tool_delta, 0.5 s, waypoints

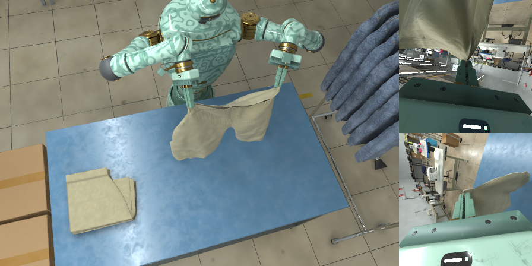R 22 970 562, 21 61 -76, -56 72 42, 3. L 352 966 657, -22 46 -86, 97 0 -25, 3. Base. Camera 1497, 5 91 42, 100 -6 0

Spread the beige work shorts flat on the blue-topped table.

R550395459500500500501 L383518476500500500497 B500500500
